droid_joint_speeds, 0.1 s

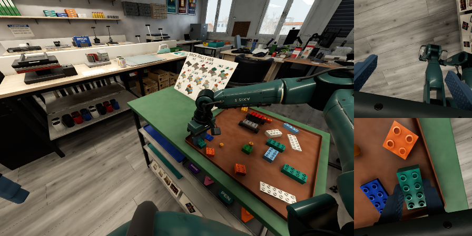R joints 103 44 -115 106 -84 73 37, 444 -194 882, -1 0 -100, -38 93 0, 30. L joints 135 89 -110 137 108 -106 50, 271 331 1023, 1 0 -100, 1 -100 0, 110. Torso joints 355. Base. Head -13 38. Camera 113 -19 1296, 77 -17 -62, -22 -98 0

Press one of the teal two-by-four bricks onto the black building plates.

[0.16, 0.07, 0.10, 0.03, 0.15, 0.18, 0.03, 1.00, 0.00, 0.01, 0.00, 0.00, 0.00, 0.00, 0.00, 0.00, 0.000, 0.000, 0.000, 0.00, 0.00, 0.00]
